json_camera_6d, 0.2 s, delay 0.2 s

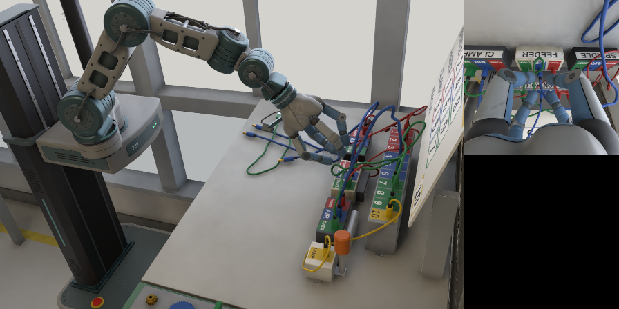R 237 -13 1094, 70 67 22, 68 -73 5, 37, tips 0 -29 159, 25 0 157, 0 26 158, -25 0 157. Base. Camera 1634, -12 -80 -59
{"arm": {"position": [0.237, -0.013, 1.094], "rotation": [-0.193, -0.115, 0.974, 0.682, -0.729, 0.049], "gripper": 0.037, "thumb": [0.000, -0.029, 0.159], "index": [0.025, 0.000, 0.157], "middle": [0.000, 0.026, 0.158], "ring": [-0.025, 0.000, 0.157]}, "base": [0.000, 0.000, 0.000]}

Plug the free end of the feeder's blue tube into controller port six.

{"arm": {"position": [0.210, -0.032, 1.128], "rotation": [-0.428, -0.163, 0.889, 0.716, -0.662, 0.223], "gripper": 0.028, "thumb": [0.000, -0.024, 0.157], "index": [0.024, 0.000, 0.158], "middle": [0.000, 0.024, 0.158], "ring": [-0.024, 0.000, 0.158]}, "base": [0.000, 0.000, 0.000]}
